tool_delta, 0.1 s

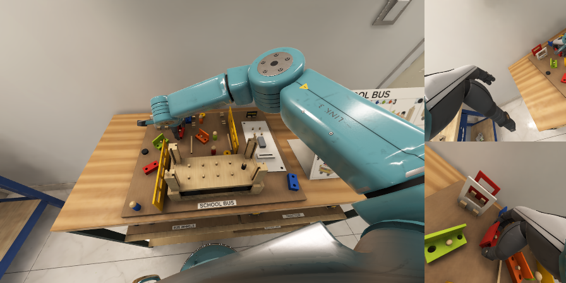R -139 438 422, 0 100 1, 7 -1 100, 51, tips 16 14 124, 24 80 125, 7 80 125. L -444 91 132, 0 100 0, 28 0 -96, 96, tips 15 12 123, 21 -106 124, 4 -106 125. Base. Head -16 50. Camera 483, 0 77 64, 100 0 0

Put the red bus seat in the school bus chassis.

R499497465500500500485t501517498i499492499m500491498 L500500500 B500500500 E501500
